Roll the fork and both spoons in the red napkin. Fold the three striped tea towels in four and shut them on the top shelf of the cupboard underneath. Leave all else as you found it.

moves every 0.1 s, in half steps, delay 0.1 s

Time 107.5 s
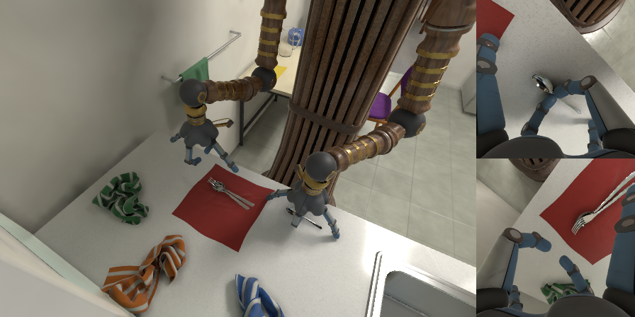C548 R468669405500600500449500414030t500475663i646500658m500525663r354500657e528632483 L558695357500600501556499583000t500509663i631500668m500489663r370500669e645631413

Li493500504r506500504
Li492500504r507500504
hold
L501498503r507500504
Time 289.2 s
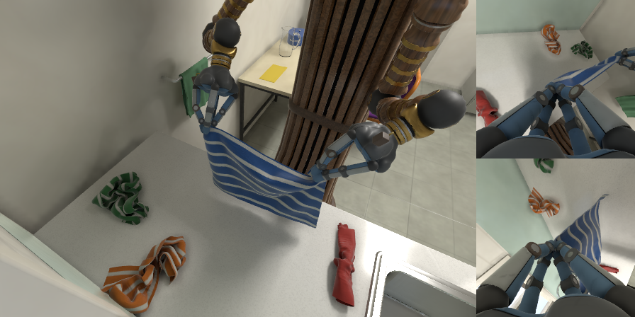C548 R479620390481570431598519492000t500489682i510501684m498507682r488495682e475608534 L554620347422560486438423514000t500508680i509499683m495490683r487501684e638631442

R493540491505500498500e503504497 L503542486503500497500
R489540483505500498500e502508484 L500542478503500497500
R486538475505500498500e497510473 L494538472503498497500
R482534469505500498500e495512464 L488534465503498497500
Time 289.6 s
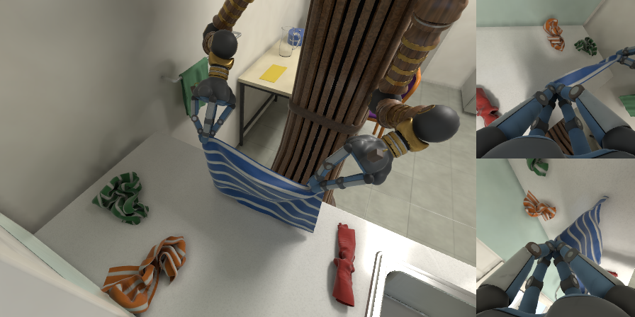C548 R477628387482572433598517492000t500489682i510501684m498507682r488495682e475609532 L554629344423562487437424513000t500508680i509499683m495490683r487501684e638631442

R479530464505500498500e495512457 L483530461503500497500
R478528462505500498500e494510453 L481530461504500495500
R478526462505500498500e493508452 L481528459504498495500
R478528462505500498500e493508452 L481528461503498497500
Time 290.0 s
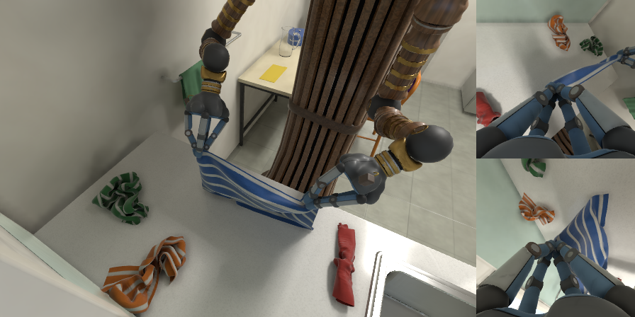C548 R472636380484576437599515493000t500489682i510501684m498507682r488495682e474611524 L550636336424565489434425510000t500508680i509499683m495490683r487501684e635632434

R480530462507502498500e494506453 L482530463503498497500
R480530462507502498500e494504455 L482534463503498497500
R480532462505500498500e491504456 L482534463503500497500
R482534463505500498500 L481534465506500496500
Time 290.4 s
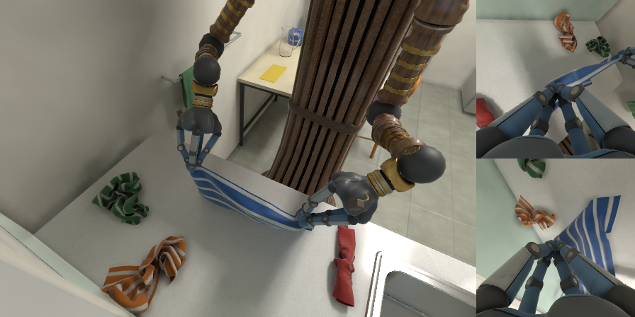C548 R468642372485579440599514493000t500489682i510501684m498507682r488495682e472612514 L546642328426567491433426507000t500508680i509499683m495490683r487501684e631632425

R481532465504500500500 L480532462504498495500
R479532464504500500500 L480532462504498495500
R479532464505502498500 L481534465503498497500
R482530463506502496500 L482532463503498497500
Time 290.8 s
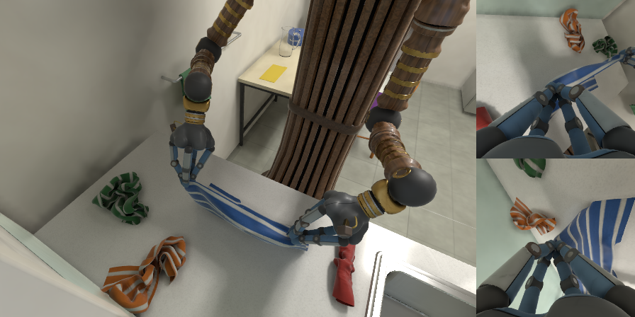C548 R463651363487582444599512494000t500489682i510501684m498507682r488495682e470612505 L541651318428569493430428504000t500508680i509499683m495490683r487502684e627633416

R480530462508500497500 L482532463506500496500
R480532462508500497500 L479534464507500494500
R480532462507500498500 L480534462505498493500
R481530465507500498500 L481532465504498495500
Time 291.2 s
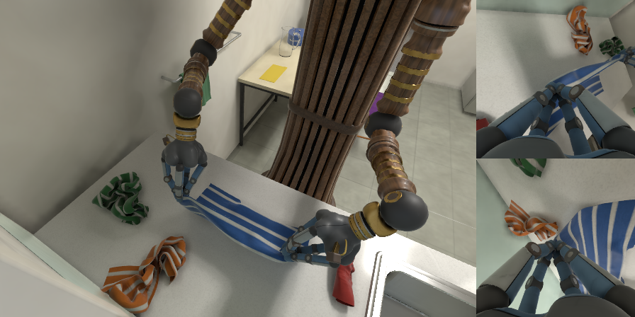C548 R458659354489586449599509494000t500489682i510501684m498507682r488495682e466610494 L536659310430572496428430501000t500508681i510499683m495490683r487502684e623631407

R482528468508500497500 L482528468506498496500
R484524470506502496500 L485526471506498496500
R486520475505502498500 L487522473504498495500
R490518481 L490516481
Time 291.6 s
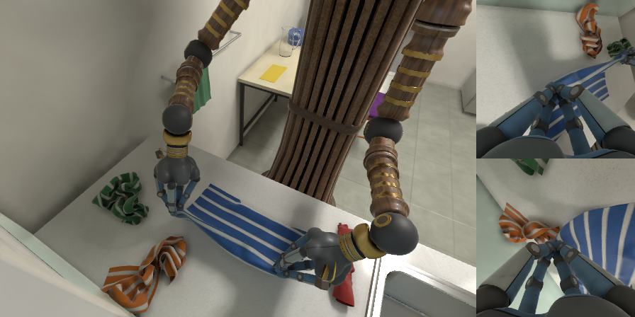C548 R454666346491589455600507494000t500489682i510501684m498507682r488495682e462606483 L532666302433574499426433497000t500508681i510499684m495490683r487502684e619630399

R492512486502500501500 L494512487501500498500
R498504495 L498506495
hold
L501498503
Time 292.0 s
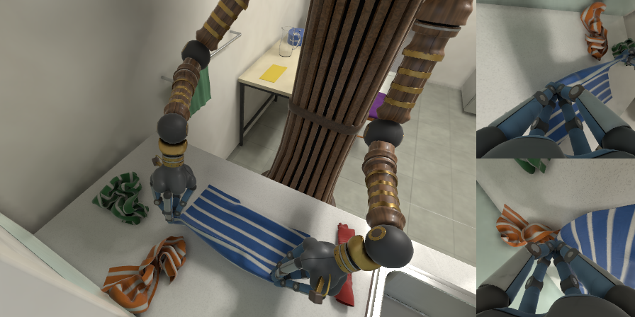C548 R452669343491590457600507494000t500489682i510501684m498507682r488495682e461604478 L530670299434575500425434496000t500508681i510499684m495490683r487502684e617628395

R502498501
hold
hold
L502498501
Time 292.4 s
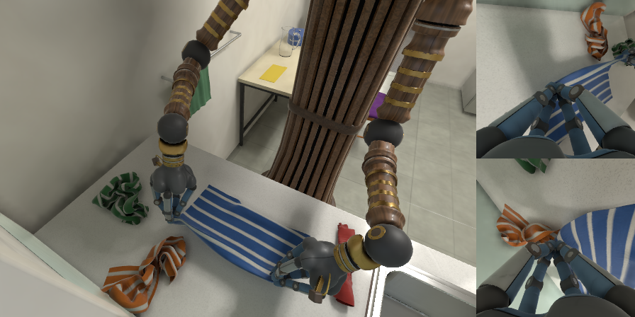C548 R452669343491590457600507494000t500489682i510501684m498507682r488495682e462604478 L530670299434575500425434496000t500508681i510499684m495490683r487502684e617628395

hold
R500498504501500498500
L501496503
hold
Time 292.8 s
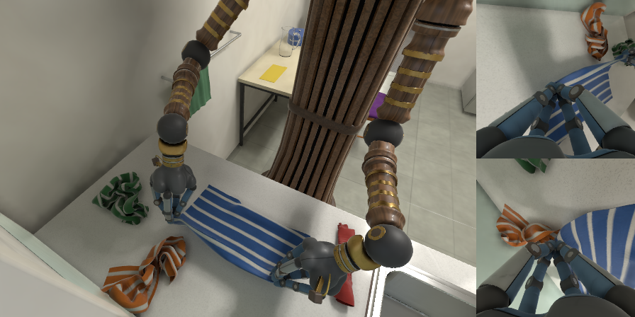C548 R452669343491590457600507494000t500489682i510501684m498507682r488495682e461604478 L530670299434575500425434496000t500508681i510499684m495490683r487502684e617628395

R501498503
hold
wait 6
R499496497 L501496496
R497492492 L502492490
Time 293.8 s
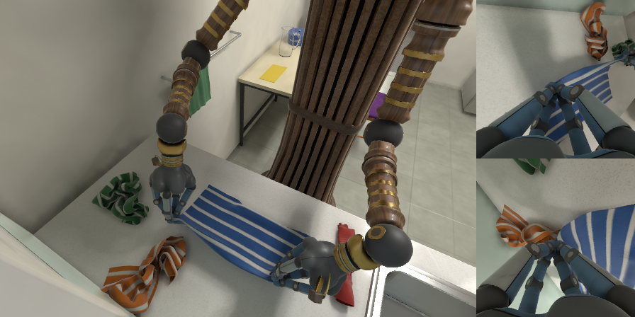C548 R452669343492590457600506494000t500489682i510501684m498507682r488495682e461604478 L530669299434575500425434496000t500508681i510499684m495490683r487502684e617628395

R494486487 L500488483
R493484485 L500486478
R491484484 L500482477
R491482484 L502482477
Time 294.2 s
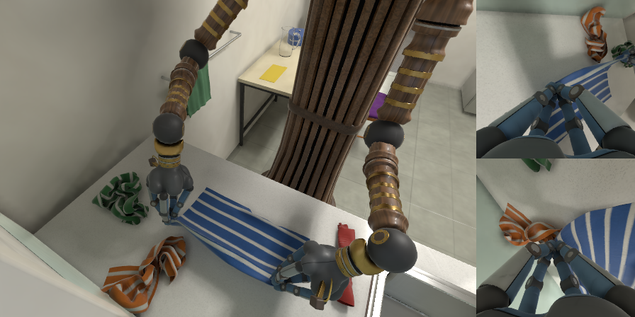C548 R450667340492590457600506494000t500489682i510501684m498507682r488495682e460602475 L530667295434575500425434496000t500508681i510499684m495490683r487502684e616627392

R489480483 L502482477
R491482484 L500482478
R492486486 L501486481
R494486489 L502486484
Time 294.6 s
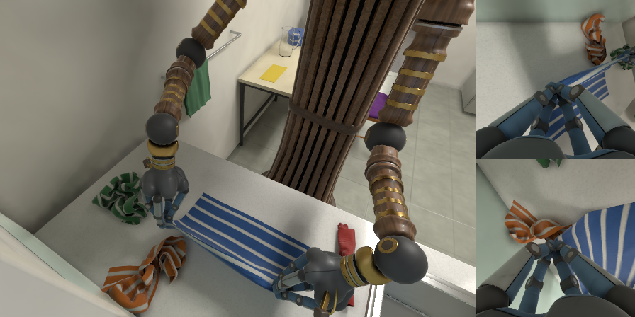C548 R448664336492590457600506494000t500489682i510501684m498507682r488495682e458599471 L529664290434575500425434496000t500508681i510499684m495490683r487502684e614626387

R497490492 L502490488
R497494497 L502494494
R500496500 L501496498
hold
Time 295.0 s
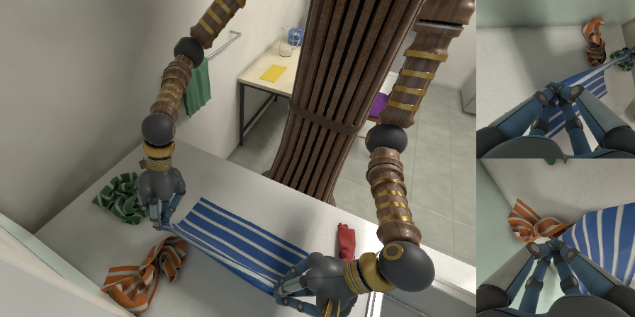C548 R447662334492590457600506494000t500489682i510501684m498507682r488495682e457598469 L529662287434575500425434496000t500508681i510499684m495490683r487502684e613624384

hold
hold
hold
R506502511 L511500511
R515504523 L517504522
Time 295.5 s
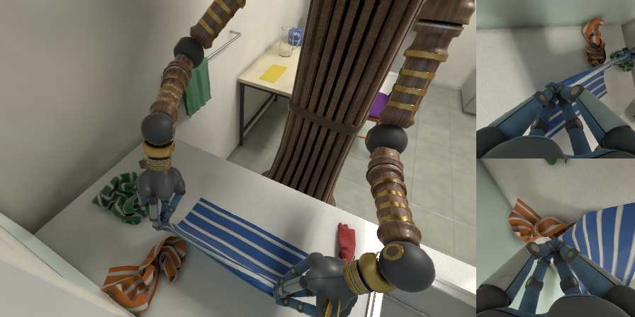C548 R447662334492590457600506494000t500489682i510501684m498507682r488495682e457598469 L529662287434575500425434496000t500508681i510499684m495490683r487502684e613624384

R519506533 L523506530
R523508536 L526506533
R524510539 L528510534
R526514540 L530514535
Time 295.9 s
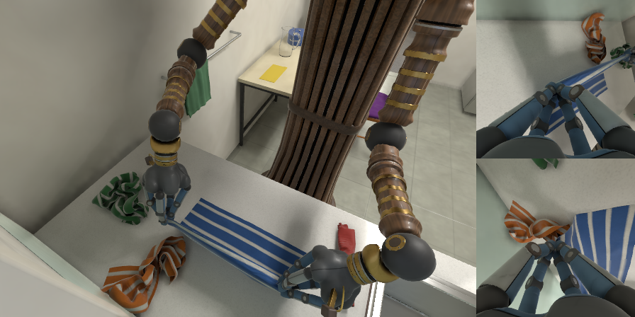C548 R450663340492590457600506494000t500489682i510501684m498507682r488495682e459602475 L534663292434575500425434496000t500508681i510499684m495490683r487502684e616627390

R524514539 L529516537
R526518540 L527516536
R523518541 L525518535
R521520540 L525520535
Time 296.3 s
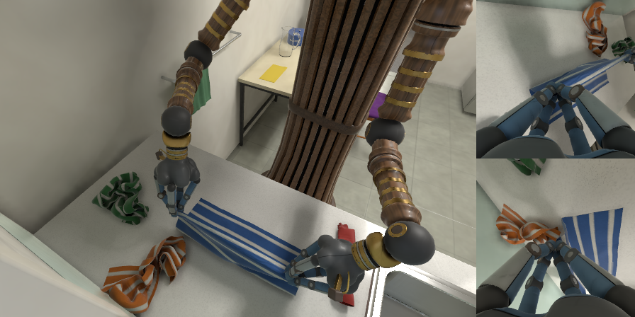C548 R455667348492590456600506494000t500489682i510501684m498507682r488495682e463607483 L539667300434575499425434496000t500508681i510499684m495490683r487502684e620630398

R522522538499498502500 L524520537498500499500
R522524538499496504500 L523522536494498498500
R520526538495494507500 L523524536491496495500
R520526538495492507500 L521524536489494494500
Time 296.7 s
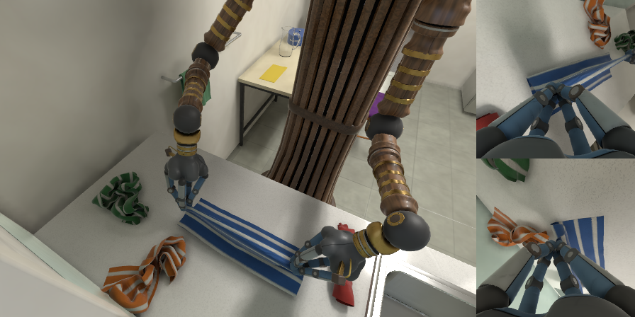C548 R460672356491589456600508495000t500489682i510501684m498507682r488495682e469612492 L544672308435576498424435497000t500508681i510499684m495490683r487502684e624632408

R520528538495492509500 L521526536487494495500
R519528535495494509500 L519530533487494495500
R518530532496496505500 L518530531
R517530528 L518530526496498499500
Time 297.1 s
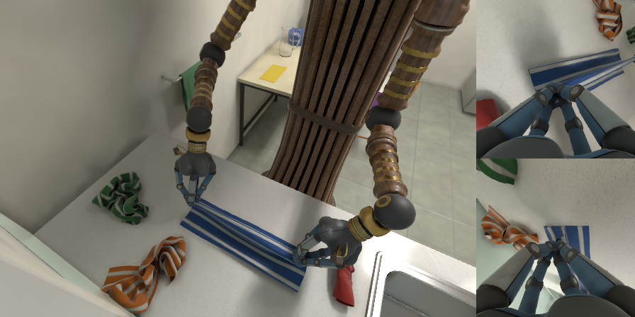C548 R464678364488586451599514500000t500489682i510501684m498507682r488495682e475616503 L548678315438578488422438499000t500508681i510499684m495490683r487502684e629633420

R514528525500498500500 L516528521
R511524521 L514524518
R508520518 L511518515
R508514514 L508514512
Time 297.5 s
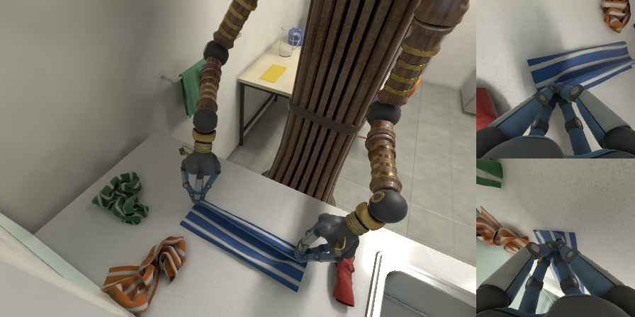C548 R467684369488585449599515501000t500489682i510501684m498507682r488495682e478617509 L551684320438578487422438499000t500508680i510499684m495490683r487502684e632633427

L506508507
R501500503
hold
hold
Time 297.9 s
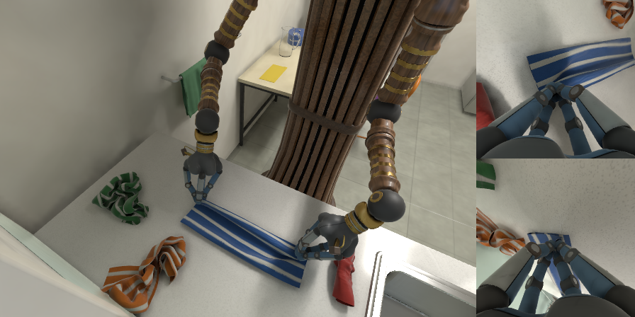C548 R468686370488586450599514501000t500489682i510501684m498507682r488495682e478617510 L552686321438578486422438499000t500508680i510499684m495490683r487502684e633633428

hold
R502502505 L506502502
R503506508 L509506504
R503508510 L511508504
R503508508 L511508504
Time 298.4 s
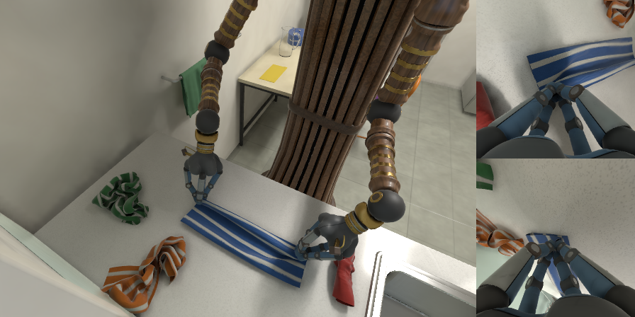C548 R468687371488586450599514501000t500489682i510501684m498507682r488495682e478617510 L552687322439578487422438499000t500508681i510499684m495490683r487502684e633633429

R502504505
hold
hold
R499496502t500527483i462499474m502464476r535504475 Li460500475m504538475r540498474
R500494504t500515489i476499485m502477486r523504484 L506496502t500487490i474500484m504524483r526498482
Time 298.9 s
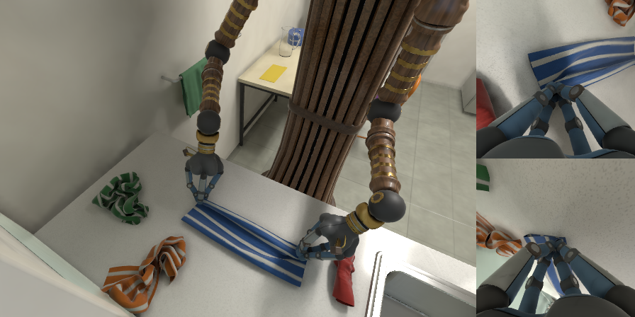C548 R469688372488586450599514501000t500489682i510501684m498507682r488495682e479617511 L553688322438578486422438499000t500508681i510500684m495490683r487502684e633633430

R500492506t500493497i504499496m502505495r498504493 L507492503t500509497i502500494m504495496r500498493
R500490506t500479497i522499497m502525496r476504500 L507490505t500522499i522500496m504481497r482498495
R502488507t500478499i527499498m502530496r477506498 L507490505t500526500i527500495m505474497r474498498
R502488505t500481499i525500497m502531497r477505500 L507490505t500524501i528500497m505473498r476499498
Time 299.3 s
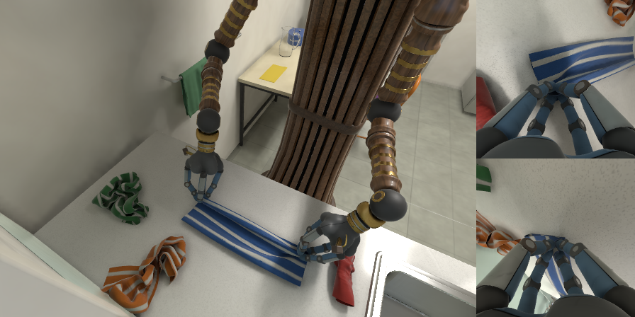C548 R469687372488586450599514501010t500482679i514500681m499511681r484497678e478617512 L554687323439578486422438499010t500515678i512500680m496486680r484501680e633633430

R502490505t500493500i512500498m501514500r491502499 L505490504t500510500i514500500m502486499r488500499
R502492505i503500499m500503501r498500500 L503492503t500502500i504500501m501496500r498500499
R503494503 L502494501t500498500i498500501m500502501r502500500
R501494503t500501500 L502496501
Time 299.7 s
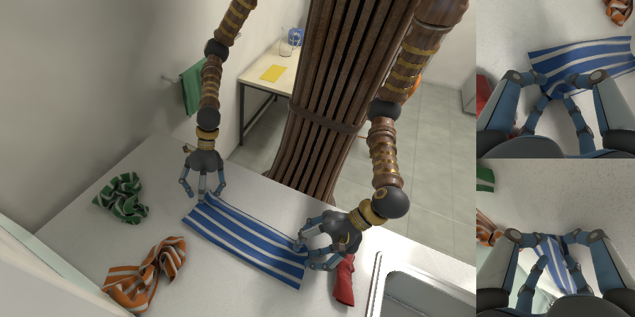C548 R469685374488586450599514501053t500464679i536500678m500537678r463501678e478616513 L555686323439578486421438499054t500537679i537500678m500463678r463500678e634632431

Ri499500500 L502496501
hold
hold
hold
R504482501t500494500i506500500m500506500r495500500 L502480494t500506500i506500500m500494500r494500500
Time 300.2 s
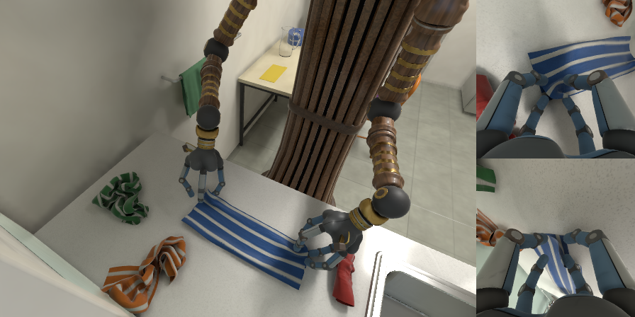C548 R469685374488586450599514501050t500465679i535500679m500535679r465500678e477616513 L555685323439578486421438499050t500535679i535500679m500465679r465500679e634632431

R507464503t500490500i510500500m500510500r491500500 L503458486t500510500i510500500m500490500r490500500
R513454501m500509500e499498497 L504448478
R516452498502500501500 L504448474501500498500
R523454491506498500500 L500452466502498490500t500501500
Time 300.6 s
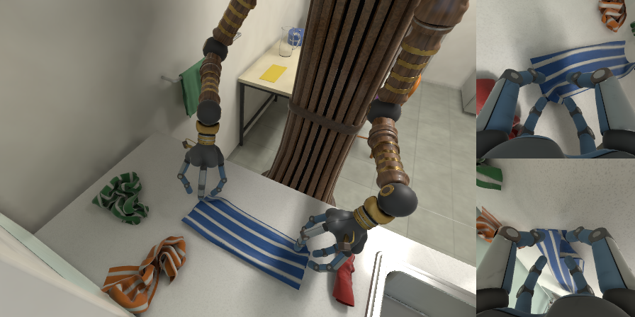C548 R470679374488586450599514501066t500457679i543500679m500543679r458500678e477615514 L555678320439578486422438499066t500544679i542500678m500458679r458500678e633633428

R529458485511496500500 L498458461503494482500
R539464476515492501500 L495466457504490478500
R545470472517490500500e489500427 L495474457505488476500
R550474470519490501500 L497476458506488474500
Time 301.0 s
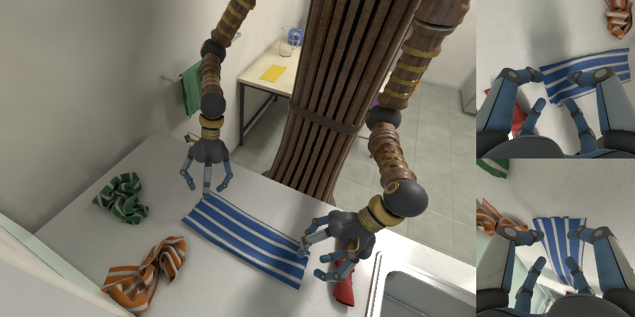C548 R476670371489589456599515505070t500455679i545500679m500545679r456500679e474615506 L555669312448584485415447495070t500545679i544500679m500455679r455500679e628632417

R553476469519492501500 L497476458506490474500
R553476469519492501500 L495478457504490474500
R550476470519490501500 L496478455504490474500
R550478470519490501500 L495478457505490476500
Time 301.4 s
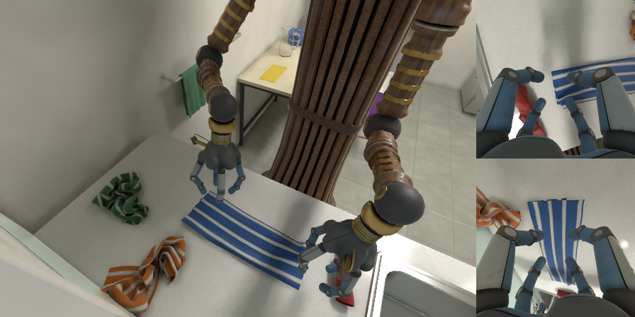C548 R486665365492595469598514514070t500455679i545500679m500545679r456500679e472613488 L555665302467593486408465485070t500545679i545500679m500455679r455500679e620630403

R546480470519490501500 L494478459505490476500
R542482475517492500500 L496480466502490477500
R536482479515494499500 L498482471501492481500
R530486484511494500500 L498486478501494485500e480482456
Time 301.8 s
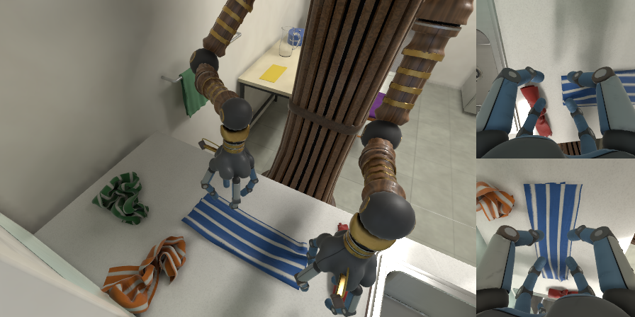C548 R496661358493598482597511523070t500455679i545500679m500545679r456500679e469608469 L554661293485598487404482477070t500545679i545500679m500455679r455500679e612626389

R521488489506496500500 L498488484502496490500
R512494496 L501492492
hold
hold
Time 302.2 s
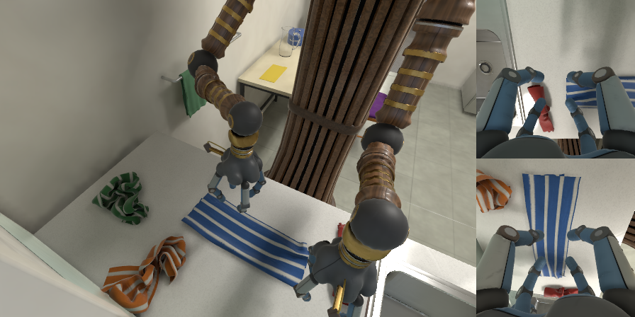C548 R501659356493599488596510526070t500455679i545500679m500545679r456500679e470605461 L554659289493599488404490474070t500545679i545500679m500455679r455500679e609623383

hold
hold
hold
R501498503
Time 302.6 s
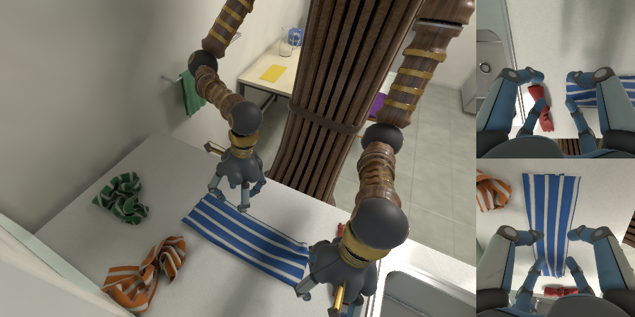C548 R501659356493599488596510526070t500455679i545500679m500545679r456500679e470605461 L554659289493599488404490474070t500545679i545500679m500455679r455500679e609623383

hold
L499500504
hold
hold
hold
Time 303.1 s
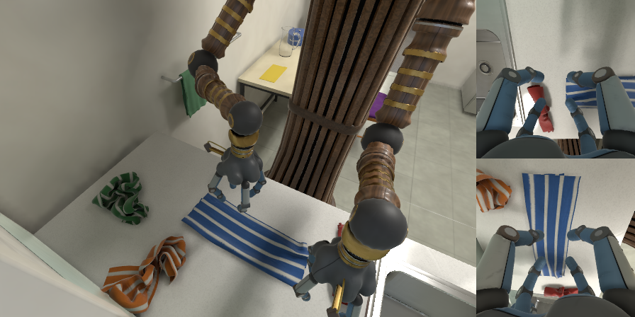C548 R501659356493599488596510526070t500455679i545500679m500545679r456500679e470605461 L554659289493599488404490474070t500545679i545500679m500455679r455500679e609623383

R488508498497500501500 L493508512497500501500
R474518494492500503500 L483518523494500504500
R458530493489500506500 L471528536489500506500
R449538489486500508500 L463534546486500508500
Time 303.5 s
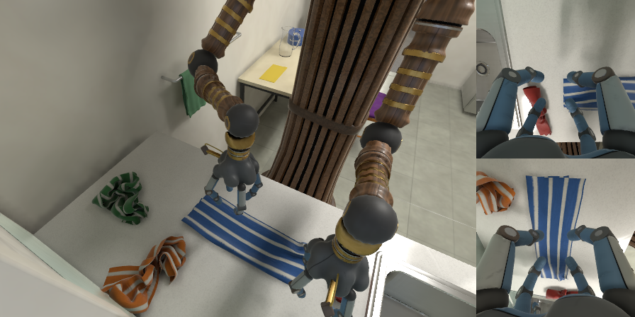C548 R497662354491598485596512526070t500455679i545500679m500545679r456500679e469606462 L551662292491599485404488474070t500545679i545500679m500455679r455500679e610624386

R443540487486500508500 L459540551486500508500
R443540487486500508500 L460542549485500507500
R444542485484500509500 L460542549484500509500
R444542485484500509500 L461542547486500510500
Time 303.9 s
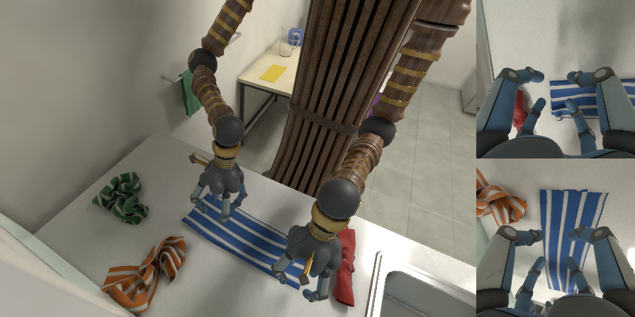C548 R485671350486596475595520524070t500455679i545500679m500545679r456500679e468607468 L542671302486596475405480476070t500545679i545500679m500455679r455500679e613629398

R444540485486500510500 L462542550486500510500
R447540486486500510500 L463542546486500508500
R469544492 L476544529492500505500
R488544498495500502500 L491544512
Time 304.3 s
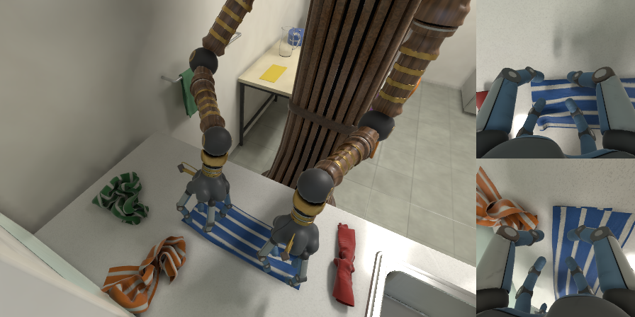C548 R473680347480592466593528522070t500455679i545500679m500545679r456500679e469609473 L533681311481592465406472478070t500545679i545500679m500455679r455500679e618631409

R498536499 L500538504
R502524501 L504524501
R504512501 L504512501
hold
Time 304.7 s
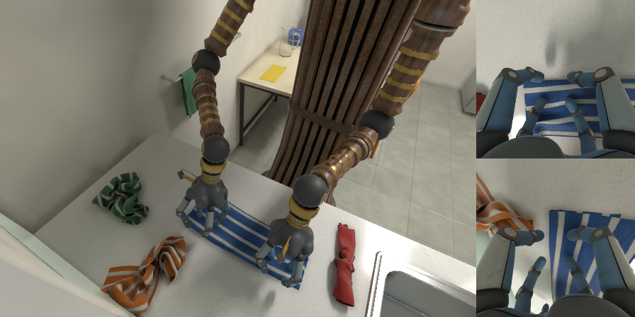C548 R472687346480592465593529522070t500455679i545500679m500545679r456500679e471611474 L532687311481592465407472478070t500545679i545500679m500455679r455500679e619632411

hold
hold
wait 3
L502496501
hold
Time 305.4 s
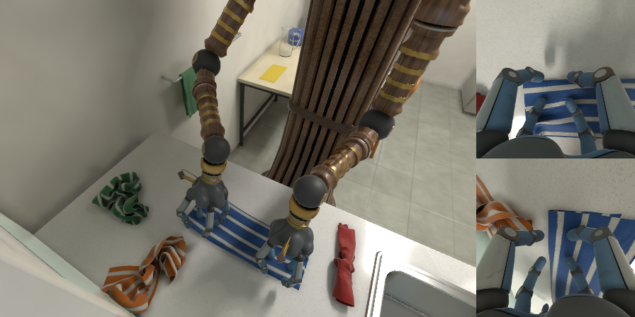C548 R472688346480591465593529522070t500455679i545500679m500545679r456500679e471611474 L533688311480592465407472478070t500545679i545500679m500455679r455500679e619632411

L502498501
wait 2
R500498500 L501498498
R498498495 L500500496
R495498492 L497500492
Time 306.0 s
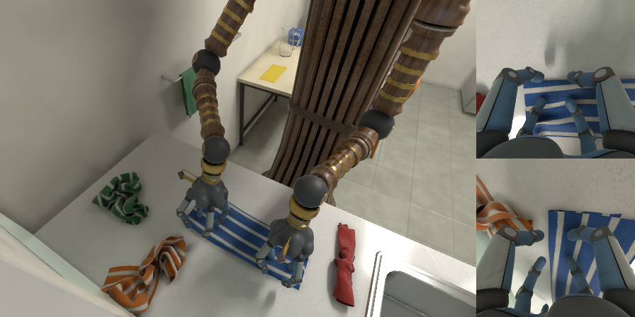C548 R472688346480591465593529522070t500455679i545500679m500545679r456500679e471611474 L532688311480592465407472478070t500545679i545500679m500455679r455500679e619632411

R495498490 L495500492
R495498490 L497498492
R495498492 L498498495
R498498495 L498498495
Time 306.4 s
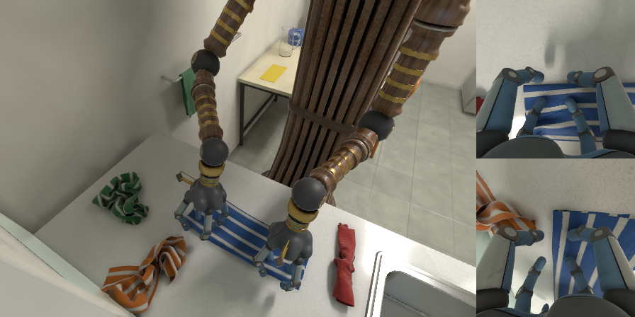C548 R471688344480591465593529522070t500455679i545500679m500545679r456500679e470610471 L531688309481592465407472478070t500545679i545500679m500455679r455500679e618631409

R501498498
R500498500
hold
hold
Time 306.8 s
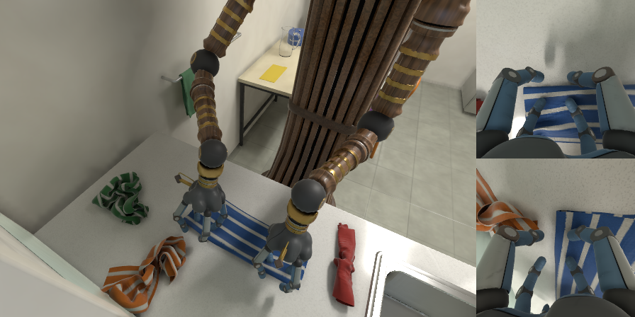C548 R470688343480591465593529522070t500455679i545500679m500545679r456500679e470609470 L531688308480592465407472478070t500545679i545500679m500455679r455500679e617631408

hold
R505498508 L503498508
R510498514 L508498514
R513498518 L511498517
R511498517 L511498517
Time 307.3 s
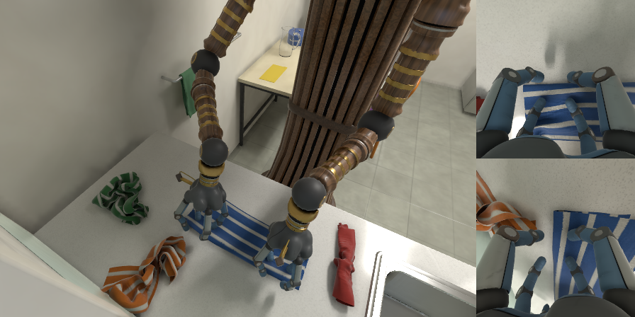C548 R471688344480591465593529522070t500455679i545500679m500545679r456500679e470610472 L532688310480592465407472478070t500545679i545500679m500455679r455500679e618631409

R507500515 L510502514
R508502512 L506502511
R506502507 L504500506
hold
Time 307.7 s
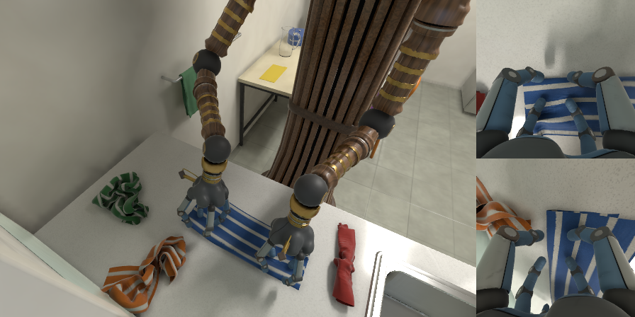C548 R473688347480591465593529522070t500455679i545500679m500545679r456500679e471611475 L533688312480592465407472478070t500545679i545500679m500455679r455500679e620632412

hold
R499498497 L501500498
R498498495 L500498496
R495498492 L497498492
